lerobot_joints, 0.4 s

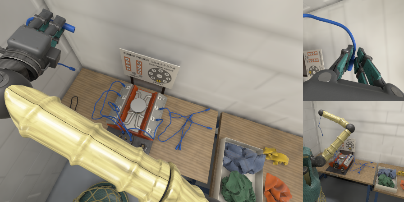R joints 154 48 66 106 64 67 7, 757 -258 1011, 97 -14 -19, 10 -47 87, 15. Torso joints 817. Base. Camera 387 -454 1303, 39 -11 -91, -13 -99 6
{"j1.pos": 154.1, "j2.pos": 48.0, "j3.pos": 65.5, "j4.pos": 106.2, "j5.pos": 64.4, "j6.pos": 67.0, "j7.pos": 6.6, "grip.pos": 14, "t1.pos": 816.9, "forward.pos": 0.0, "left.pos": 0.0, "turn_left.pos": 0.0}

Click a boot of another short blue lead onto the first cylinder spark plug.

{"j1.pos": 153.0, "j2.pos": 45.4, "j3.pos": 65.8, "j4.pos": 105.2, "j5.pos": 63.7, "j6.pos": 66.9, "j7.pos": 9.7, "grip.pos": 0, "t1.pos": 816.9, "forward.pos": 0.1, "left.pos": 0.0, "turn_left.pos": 0.0}
